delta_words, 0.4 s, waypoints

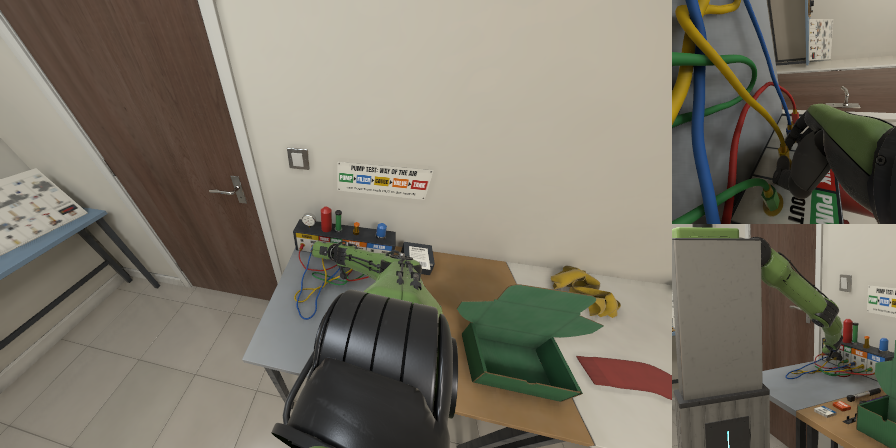R -53 728 684, 8 65 76, -99 -3 13, 2, tips 18 34 106, 19 58 109, 7 45 62, -10 44 56. Base. Head -69 40. Camera 773, 0 64 77, 100 0 0

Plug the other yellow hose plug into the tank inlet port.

R left 2 down 4 near 5 tipnear 1 cw 1 open 3t500497500i500502500m500501499r500500499 B500500500
